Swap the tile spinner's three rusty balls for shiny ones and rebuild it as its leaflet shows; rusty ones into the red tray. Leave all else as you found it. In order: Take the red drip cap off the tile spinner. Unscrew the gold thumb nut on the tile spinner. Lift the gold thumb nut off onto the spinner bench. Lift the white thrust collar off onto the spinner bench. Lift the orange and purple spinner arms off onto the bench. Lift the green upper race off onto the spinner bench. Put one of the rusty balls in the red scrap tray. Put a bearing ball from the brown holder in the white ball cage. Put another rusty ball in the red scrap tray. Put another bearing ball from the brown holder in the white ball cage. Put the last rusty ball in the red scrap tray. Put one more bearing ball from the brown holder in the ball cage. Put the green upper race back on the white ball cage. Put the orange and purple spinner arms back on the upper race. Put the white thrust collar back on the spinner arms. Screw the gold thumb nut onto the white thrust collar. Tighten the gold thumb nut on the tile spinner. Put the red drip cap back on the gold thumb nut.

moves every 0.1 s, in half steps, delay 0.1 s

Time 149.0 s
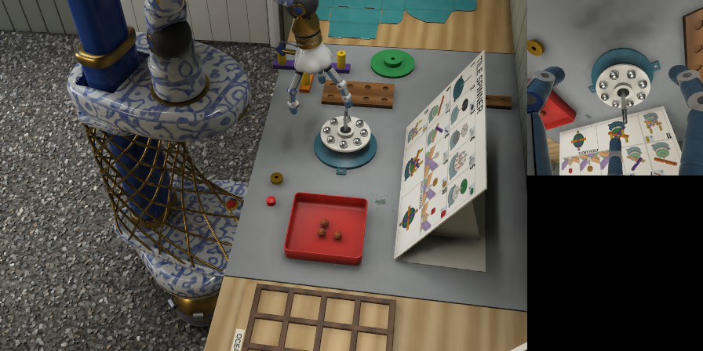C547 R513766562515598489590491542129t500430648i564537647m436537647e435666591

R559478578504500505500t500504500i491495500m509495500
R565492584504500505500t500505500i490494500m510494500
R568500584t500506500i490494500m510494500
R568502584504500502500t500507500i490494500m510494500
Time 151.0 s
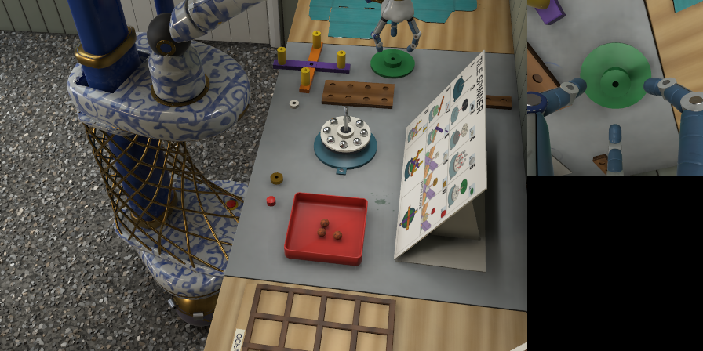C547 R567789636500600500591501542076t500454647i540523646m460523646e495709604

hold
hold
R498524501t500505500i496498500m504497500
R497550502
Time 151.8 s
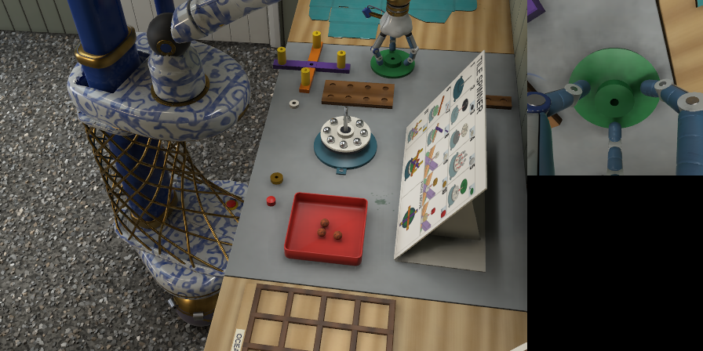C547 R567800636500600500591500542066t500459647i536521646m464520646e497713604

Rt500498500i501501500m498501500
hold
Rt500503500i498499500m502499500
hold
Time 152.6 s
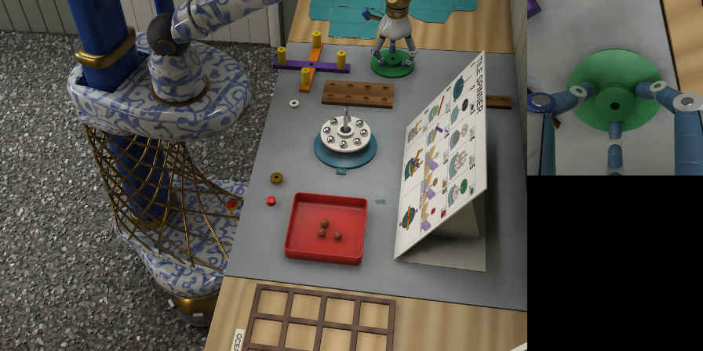C547 R567801636500600500591500542054t500466646i531518646m469518646e497713604

Rt500505500i497498500m504498500
Rt500499500i497498500m504498500
Rt500499500i497498501m499500500
Rt500507498i494496498m507495498
Rt500515495i485492494m516491494
Rt500520493i479488490m523487490
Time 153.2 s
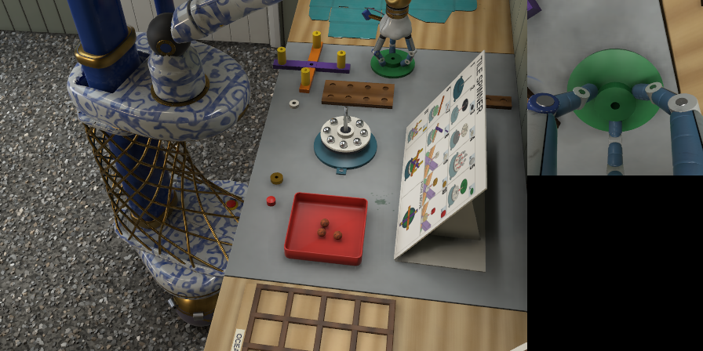C547 R567801636500600500591500542047t500469647i527516647m472516647e497713604

Rt500518493
hold
hold
R500482500i479487490m522487489
R500460500
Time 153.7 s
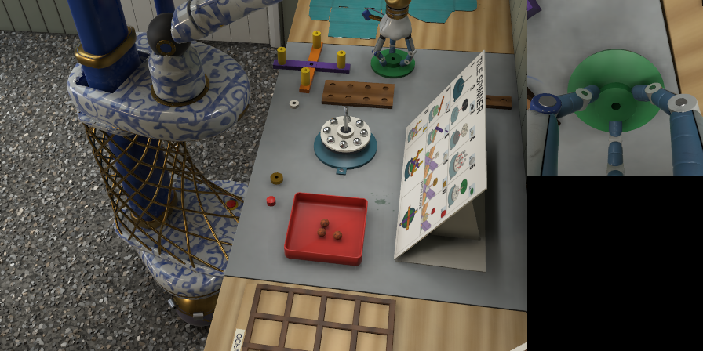C547 R567801636500600500591500542044t500471646i526516646m474516646e497713604

R500432500e488476497
R499410498e485472496
R499396498e484470502
R498392494
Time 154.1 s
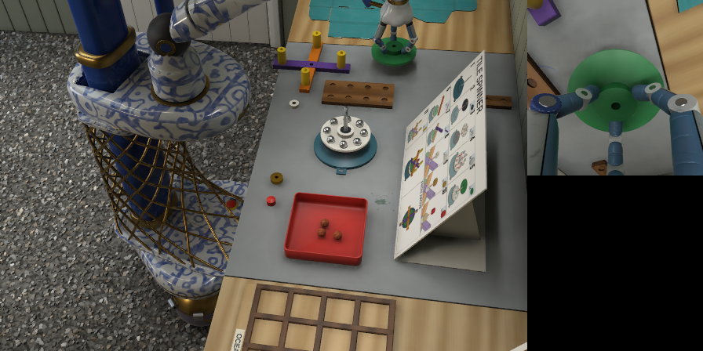C547 R567788636500600500591500542043t500471646i526515646m474516646e494708603

R492394481
R483402466
R470420441
R460442420
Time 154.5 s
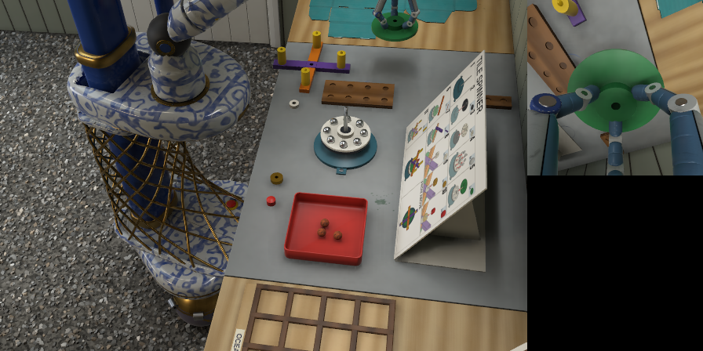C547 R565765632500600500591500542043t500471646i526515646m474516646e489700602

R453468408
R453488403
R450496400
R450498400e447466450
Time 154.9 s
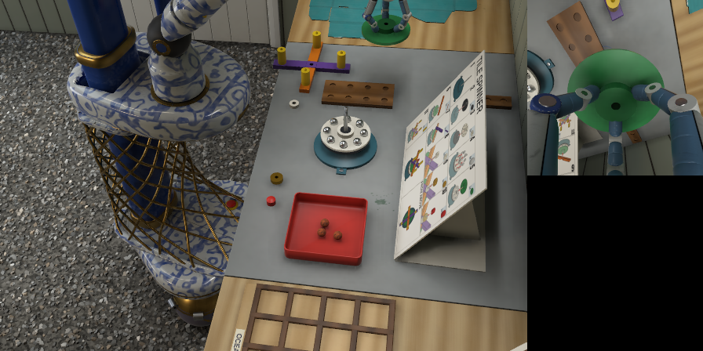C547 R556757614501600500591499542043t500471646i526515646m474516646e477688591

R449498401e447472454
R451498402
R450498403
R449500401
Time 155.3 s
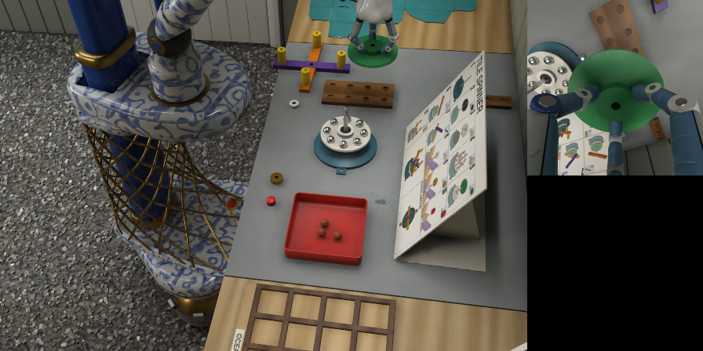C547 R545757592501600500591499542043t500471646i526515646m474516646e465681581

R450500400
R451500402
R451504405
R455512410
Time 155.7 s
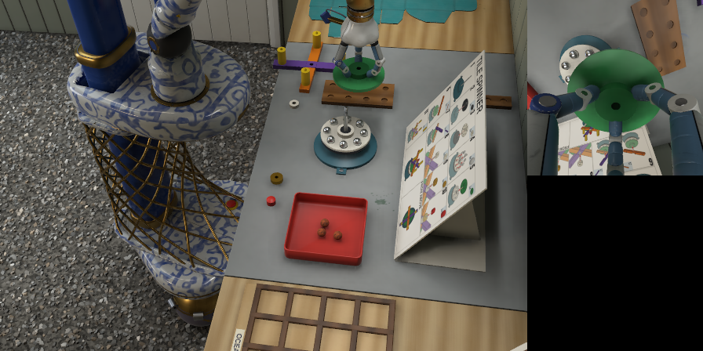C547 R534757570501600500591499542043t500471646i526515646m474516646e454676576

R469532436
R485546469
R494532492t500518493i478488490m523488490
R499510498
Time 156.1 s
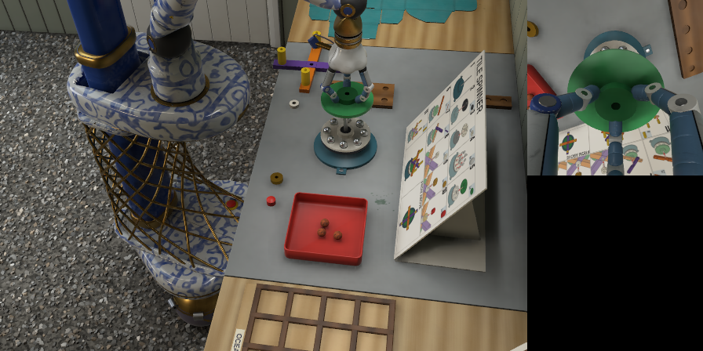C547 R528764556501600500591499542043t500471646i526515646m474516646e451677572

hold
hold
R500508500
R500516500e503506488
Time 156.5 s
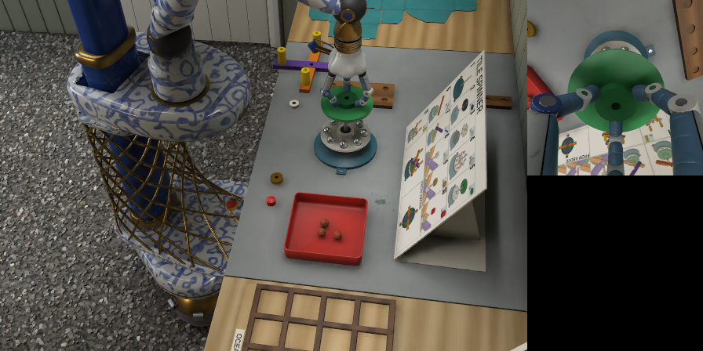C547 R528765556500600500591500542043t500472646i526516646m474516646e451677571

R500520500
R499520498
R500526500
R500534500
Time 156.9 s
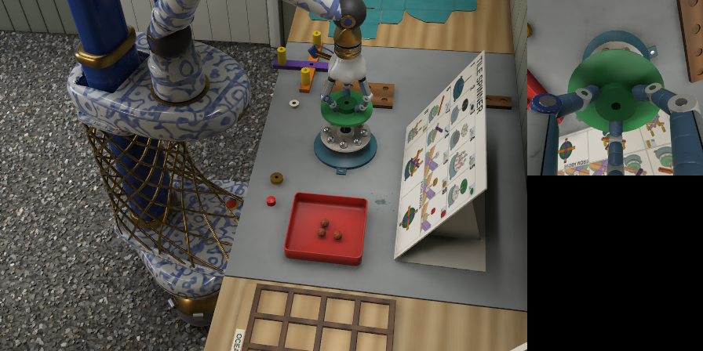C547 R527770556500600500591500542043t500472646i526516646m474516646e452678569

R500540500
R500542500
R500542500
R500540500
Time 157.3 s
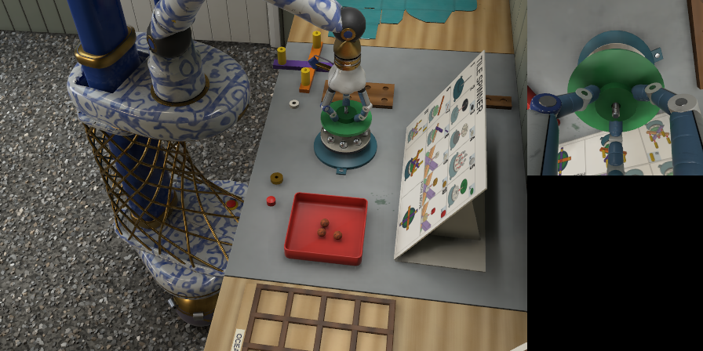C547 R527778556500600500591500542043t500471646i526515646m474516646e455680567

R500528500500500500500
R499518498
R499508498
R500502500
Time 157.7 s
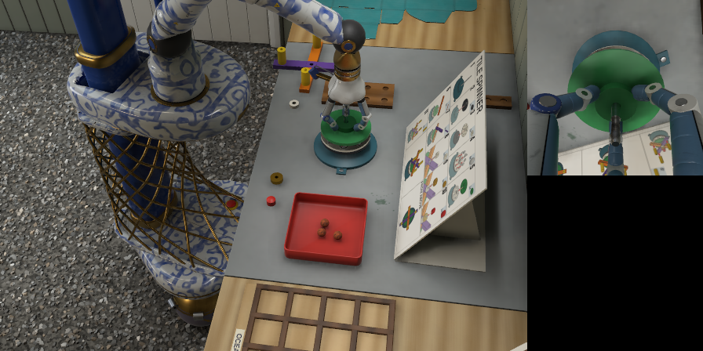C547 R527785556500600500591500542043t500472646i526516646m474516646e457682566

hold
hold
hold
Rt500513495i483491493m518490493
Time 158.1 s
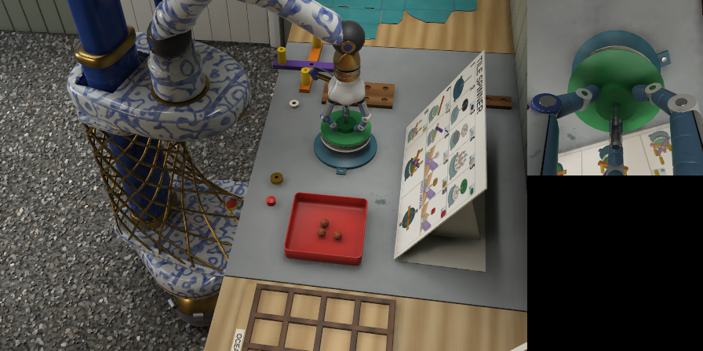C547 R527785556500600500591500542043t500472646i526516646m474516646e457682566

R500502500500498500500t500505498i494497498m506497498
Rt500499500i501500500m499500500
Rt500499500i501501500m499501500
R500502497501498502500t500498500i501501500m499501500
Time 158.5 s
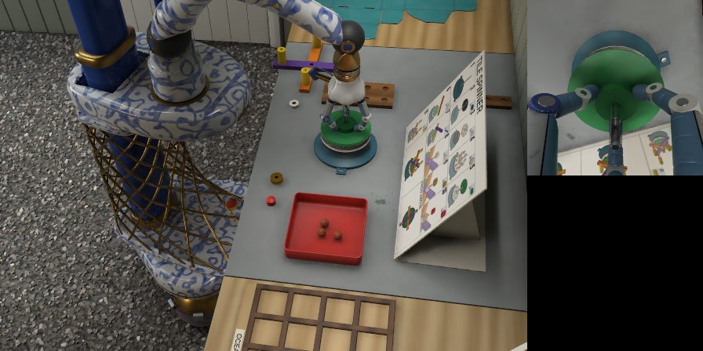C547 R527785556500600500590500543046t500470646i527516646m473517646e457682566

R499498498t500498500i502501500m499501500
R500476500500500500500t500494500i505503500m495503500
R500448500500502500500t500489500i511505500m490506500
R500422500t500485500i513507500m487507500
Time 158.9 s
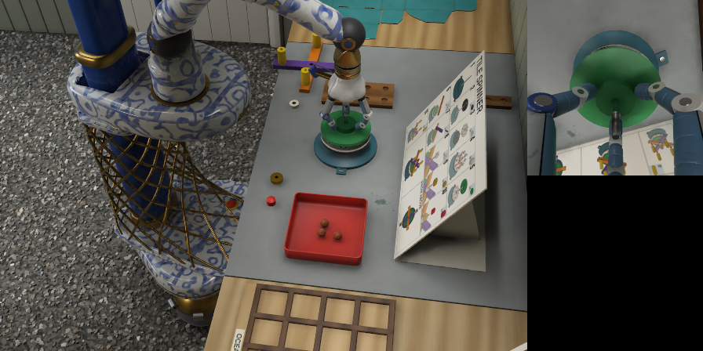C547 R527782556500600500590500543055t500465646i530518646m470519646e456682566

R499408506i509505500m490505500
R492420533500498500500
R483444562500496500500
R478472585501494502500
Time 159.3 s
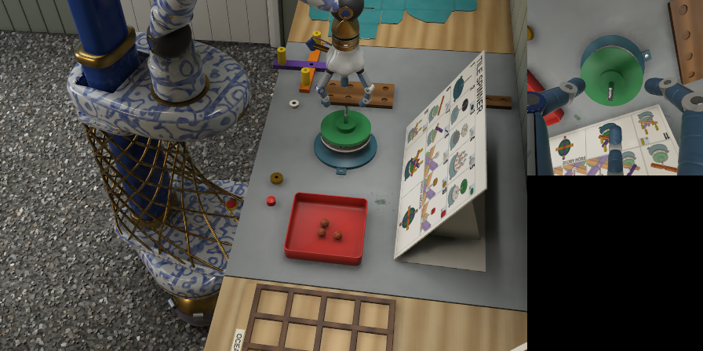C547 R526764561501600500590499544079t500452646i541524646m459524646e450676572

R476490596
R474498600501496502500
R474500600500496500500
R474500600500494500500
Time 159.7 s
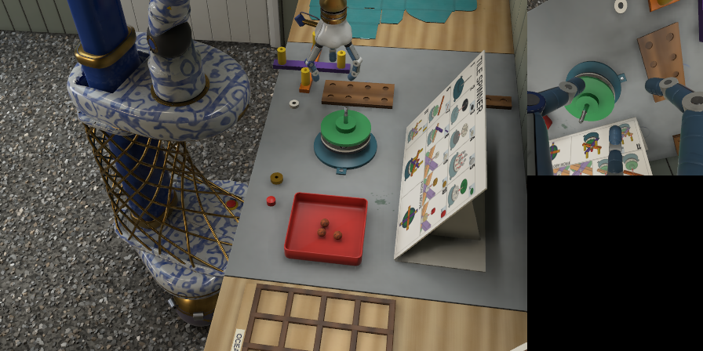C547 R521762582500600500588500547080t500452646i541524646m458524646e445670583

R475500599
R474500598501496502500
R474500598501494502500
R475502599
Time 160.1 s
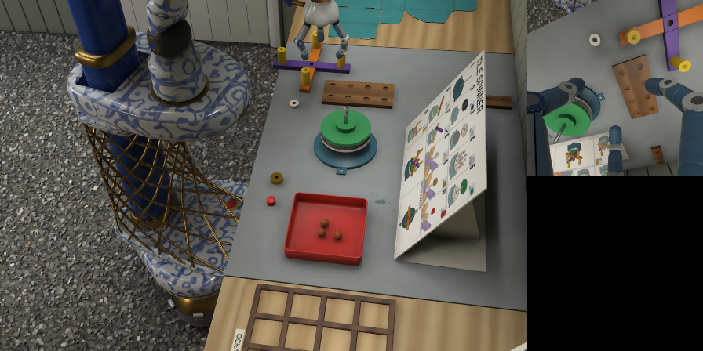C547 R515762604500600499587500550080t500452646i541524646m458524646e441667593

R475506599503496500500
R476518594503494500500
R477536588503494500500e524506500
R483560572502494499500e545514490
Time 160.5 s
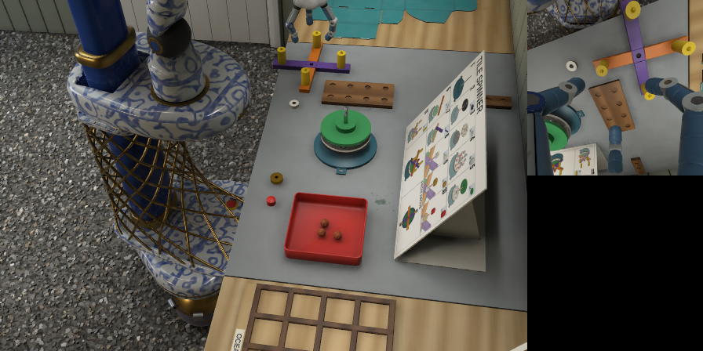C547 R509765625500600499585500553080t500452646i541524646m458524646e440666598

R486576552500494500500
R492574530
R497560512503496500500
R498534504
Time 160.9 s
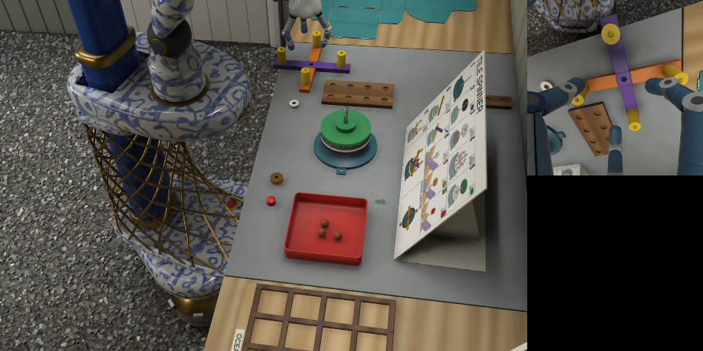C547 R506780636500600499583501556080t500452646i541524646m458524646e452670596

R500510500
hold
hold
R500528497t500503500i498498500m502498500
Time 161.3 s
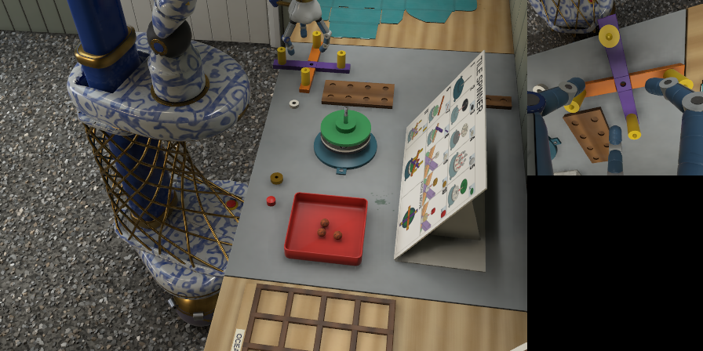C547 R506783636500600500582500557080t500452646i541524646m458524646e455672596

R500558497t500505500i496497500m504497500
R500570500t500505500
R498568501499502498500t500501500i499500500m501500500
R500556500t500506499i493496499m507496499
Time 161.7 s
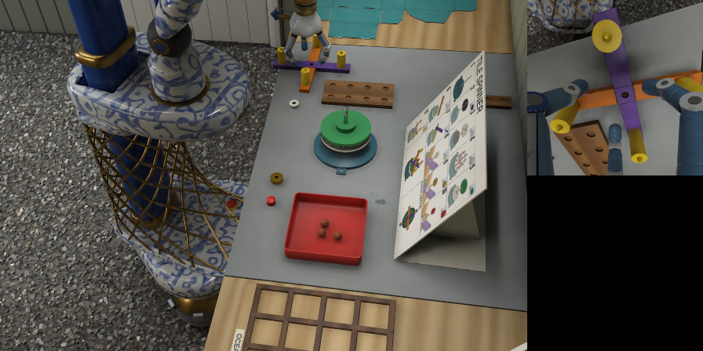C547 R506795636499600500583500556072t500457646i538522646m462522646e462675596

R500542500t500501500i498499500m502499500
R499522498t500506499i493496499m507496499
Rt500499501i502501501m499501501
hold
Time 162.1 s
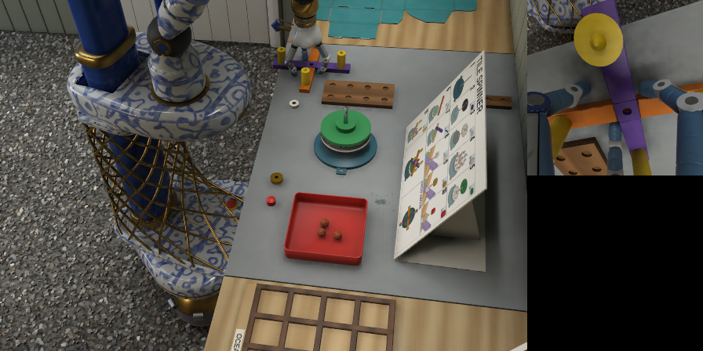C547 R506803636500600500583500556062t500461646i534519646m466520646e468679597

hold
Rt500503500i498499501m502498500
Rt500506500i496498501m504497500
Ri496498500
Rt500506500i495497500m504498500
